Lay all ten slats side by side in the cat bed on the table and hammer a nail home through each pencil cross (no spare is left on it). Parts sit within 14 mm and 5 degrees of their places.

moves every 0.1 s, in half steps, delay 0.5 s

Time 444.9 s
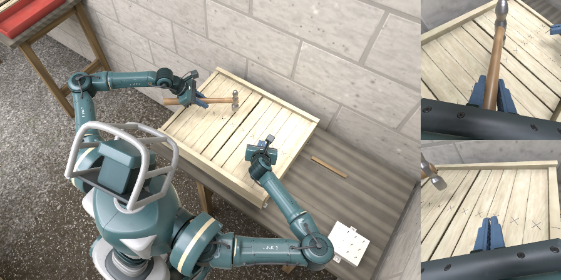C559 R535774414512558580599503484003e563733303 L485767452567574498497500400021e374723444

R452516553503486499500
R473526528
R489528510
hold
hold
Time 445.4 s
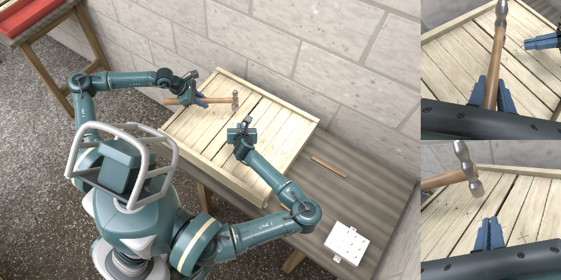C559 R515776435497555583600502502003e558735327 L485767452567574498497500400021e374723444

R501500498
hold
hold
hold
Le499514502
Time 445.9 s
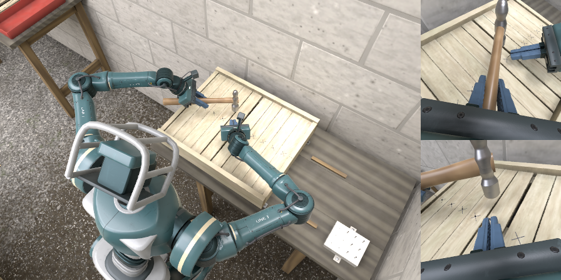C559 R511780439495555583600502505003e556739332 L485767452567574498497500400021e374723444

Le502530504
Le502542504
Le502556504
Le504562505
Le504566505
Le504568505
L498498499e503570507
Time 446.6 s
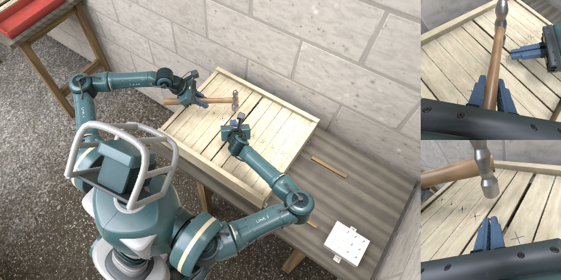C559 R512781439495555583600502505003e556738332 L485767452567574498497500400021e374725445

Le518652504
Le522638499
L502492501500500496500e526620495
Le528618496
hold
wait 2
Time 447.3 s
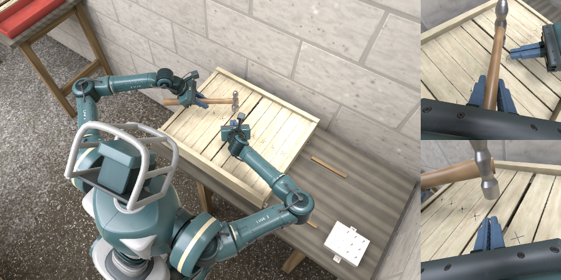C559 R512781439495555583600502505003e556738332 L485768452567574498497500400021e374734445

hold
R501506498
R500512496
R500514496
R498510499
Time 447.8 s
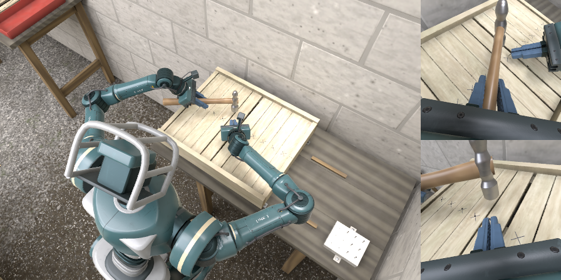C559 R512781439495555583600502505003e557738332 L485767452567574498497500400021e377748445

R499510502
R499510502
R500514500
R502518501
R501518503498500499508
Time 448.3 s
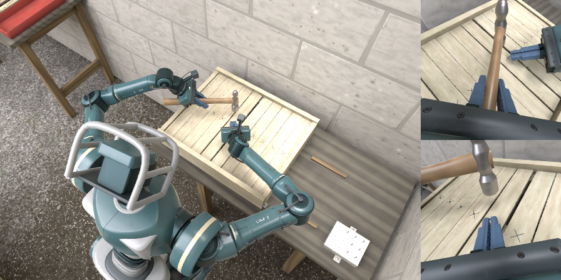C559 R512783438495555583600502505003e557740331 L486767452567574498497500400021e377748445

R501516503
R500512500497500501508
hold
hold
hold
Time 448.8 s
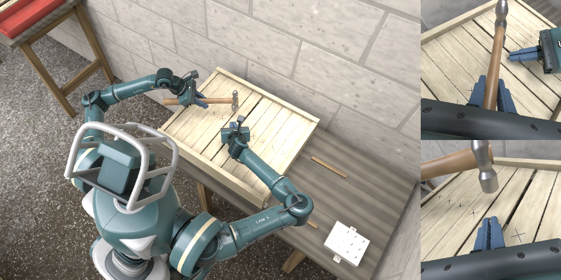C559 R512784439495554584600502505002e556742332 L485767452567574498497500400021e377748445

hold
R500506500498500499492
R500504500497500501500
R500502500488500500500
R502502501482500499500
R502502501478502498500
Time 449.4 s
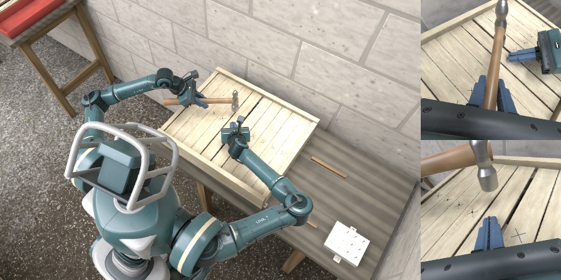C559 R511785439495554584600502505001e556742332 L485767452567574498497500400021e377748445

R500502500479502499500
R500504500487500499500
R500506500
Re498496503
hold
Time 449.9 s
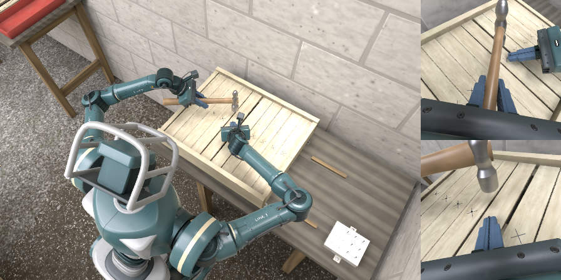C559 R512785439495563578600502505000e555736335 L485767452567574498497500400021e377748445

L499498502
hold
L500496496504500498500
L503492464520500498500
L503484437536500498500
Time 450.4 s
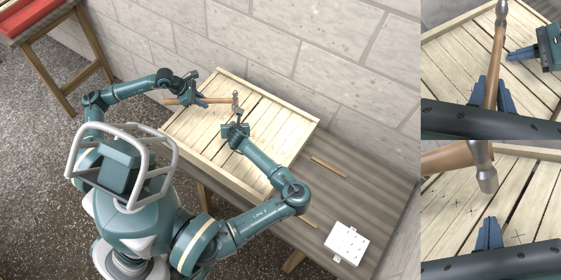C559 R511785439495567574600501505000e554733337 L486767452567574498497500400021e377748445

L506468448528500496500
L505468480509502496500
L486534501
L466596503
L474568501
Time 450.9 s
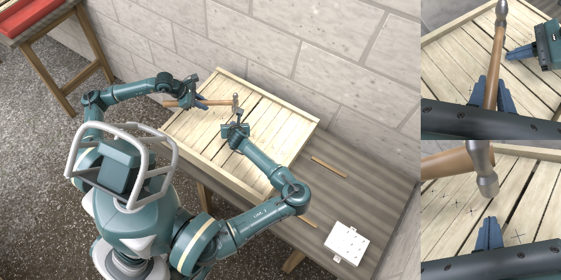C559 R511785439495567574600501505000e554733337 L486766445567574508497514401021e377747445

L501488498501500498500
L524426498
L533410499
L504494500
L468592502
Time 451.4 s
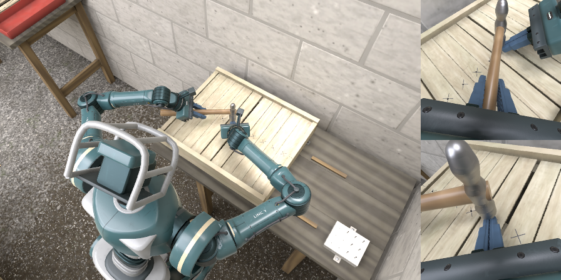C559 R511785439496567574600501505001e554733337 L482775443569572511497518402021e371750442

L468580502
L500492500
L525422497
L533404499
L504492500
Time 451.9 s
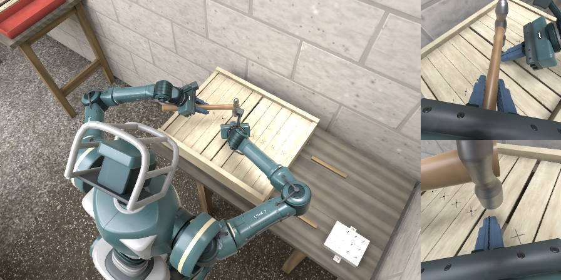C559 R511785439495567574600501505001e554733337 L483772443567573511497518402021e373750443

L467596504499500497500e442532479
L468584502e452524483
L497502505497500498500e494496499
L516460535479500504500
L522456565466500503500
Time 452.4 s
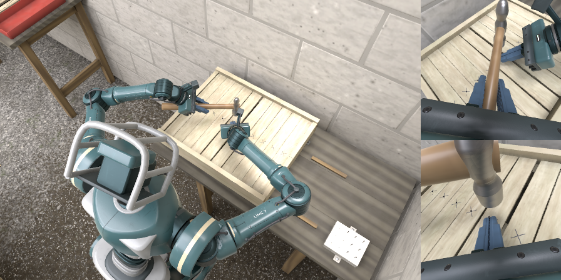C559 R512785439495567574600502505001e554733337 L486764443567573511497519402020e378747445

L515466552472500497500
L506486520
hold
hold
hold
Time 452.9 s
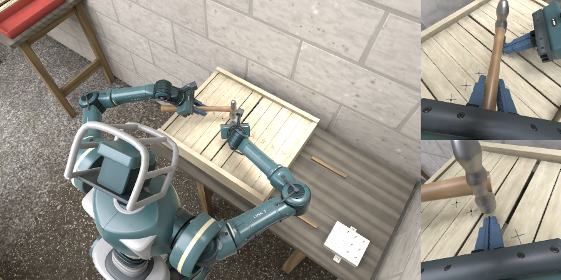C559 R511785439495567574600501505001e554733337 L485769450565576501496505400020e377748445

L500498500500498496500
R500504500
R500500500
R500498500497500501515
hold
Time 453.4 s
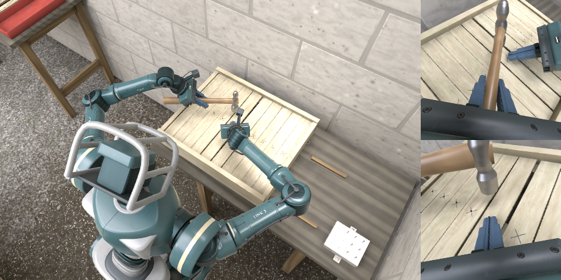C559 R511785439495567574600501505001e554733337 L486767452566575497496500400020e378748445

R500498500500500500500
hold
hold
hold
R501496491
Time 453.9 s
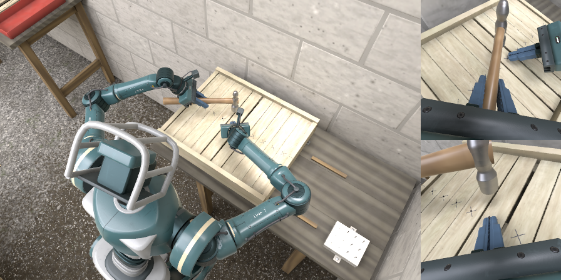C559 R512785439495568573600502505010e554733337 L486767452566575498497500400020e378748445

R503490476503500499500
R503482460510500499500
R503476448522500499500
R505472445529500499500
R505472449531500500500
R503480464522500502500e514520446
R500490484e505508477
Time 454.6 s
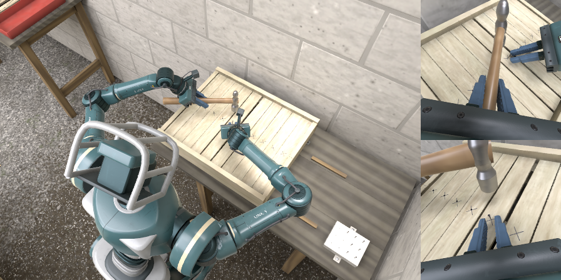C559 R512783436496567574600501505016e556733332 L486767452566575498497500400020e378748445

R500496496503500499500e501500494
hold
hold
hold
L503492448522500495500
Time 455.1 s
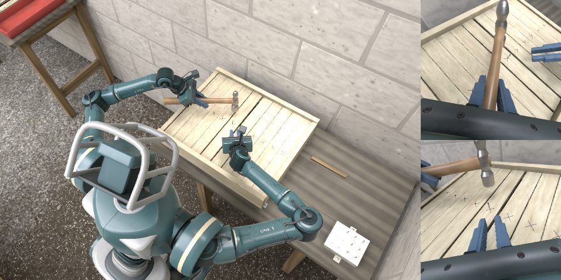C559 R513777424496549587600500505016e561739317 L486767452566575498497500400020e377748445

L509480400537500492500
L523430404529504480500
R500500500 L526410453509506477500
L486520503502498513500
L444646531500490547500
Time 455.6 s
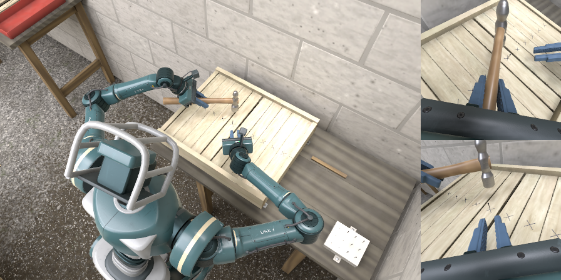C559 R513777424496549587600500505016e561739317 L486767449567575503498505400020e377747445

L454624526498494529500
L490522505499502490500
L510468492501504479500
L517454492500504481500
L535408481500506477500e521474508
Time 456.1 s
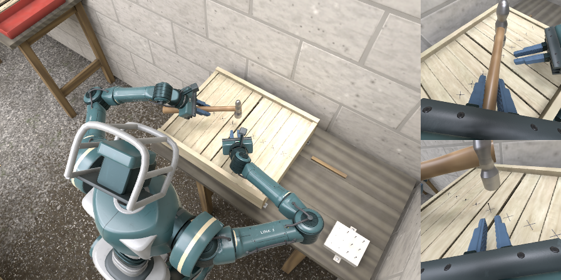C559 R513777424496549587600500505016e561739317 L484771439560579513497518402020e379747445

L545378476500504477500
L499494497501496510500
L446636528500490547500
L450628528500494531500
L490520505500502488500
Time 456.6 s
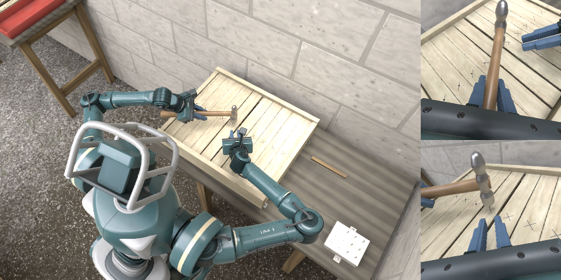C559 R513777424496549587600500505016e561739317 L486765439570571510496518402021e377747445

L510468492499504478500
L513464501496504484500
L515470544480502490500
L515468584465500493500
L507476570473498495500
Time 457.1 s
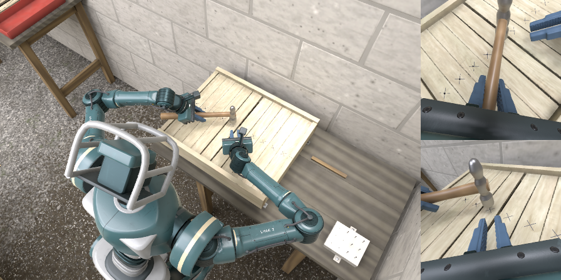C559 R513777424496549587600500505016e561739318 L482774440562578512497518402021e376749444

L502486527490498497500
hold
L501496498
L500498493
L502496454500500496500
